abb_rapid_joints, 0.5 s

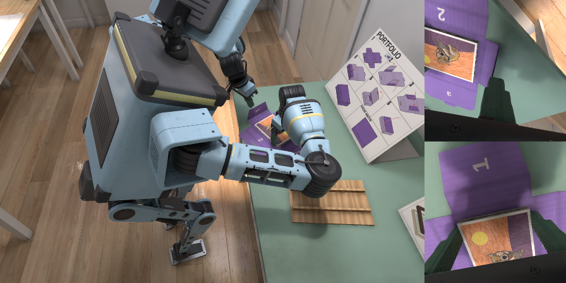R joints 106 33 -86 109 76 -90 -26, 466 -117 17, 0 -1 -100, -98 -21 0, 93. L joints 125 26 -101 131 65 -81 122, 403 45 75, 33 -12 -94, -19 96 -19, 0. Torso joints 329. Base. Camera -14 -711 918, 19 60 -78, 92 -38 -6
T_ROB_R: MoveAbsJ [106.4,32.6,-85.8,109.0,75.7,-90.4,-26.1], vmax, fine, tool0;
T_ROB_R: g_MoveTo 92.9;
T_ROB_L: MoveAbsJ [124.8,25.6,-100.6,131.3,64.8,-80.5,121.6], vmax, fine, tool0;
T_ROB_L: g_MoveTo 0.0;
Set_torso [328.7];
Set_base [0.0,0.0,0.0];

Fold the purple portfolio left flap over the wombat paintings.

T_ROB_R: MoveAbsJ [105.8,32.6,-86.2,108.8,75.1,-89.9,-26.1], vmax, fine, tool0;
T_ROB_R: g_MoveTo 83.9;
T_ROB_L: MoveAbsJ [118.2,26.0,-106.0,128.7,55.2,-75.6,122.2], vmax, fine, tool0;
T_ROB_L: g_MoveTo 0.2;
